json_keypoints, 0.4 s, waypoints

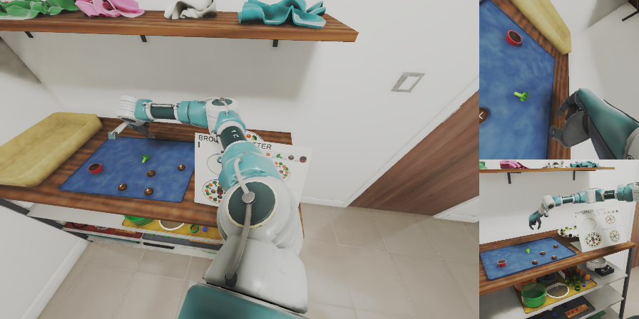R 619 -541 165, -12 -32 -94, 95 -32 -1, 11, tips 15 28 124, 15 65 125, 6 43 74, -10 40 66, -22 39 59. Base. Head -76 48. Camera 72 -83 641, 16 -65 -75, -97 -24 0
{"arm": {"points": [633.2, -502.7, 277.2, 604.0, -536.4, 164.7, 633.7, -546.4, 164.4], "thumb": [15.4, 28.0, 124.1], "index": [15.1, 65.4, 125.2], "middle": [5.9, 43.2, 73.8], "ring": [-10.3, 40.0, 65.9], "little": [-21.8, 39.5, 59.3]}, "base": [0.0, 0.0, 0.000], "head": [-1.326, 0.837]}

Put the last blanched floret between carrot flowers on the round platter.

{"arm": {"points": [687.8, -453.5, 221.0, 667.9, -502.4, 112.0, 699.2, -504.6, 111.9], "thumb": [15.5, 27.3, 124.1], "index": [14.9, 65.0, 125.2], "middle": [6.2, 43.4, 73.8], "ring": [-10.3, 39.9, 65.9], "little": [-21.5, 39.5, 59.0]}, "base": [0.1, 0.0, 0.000]}
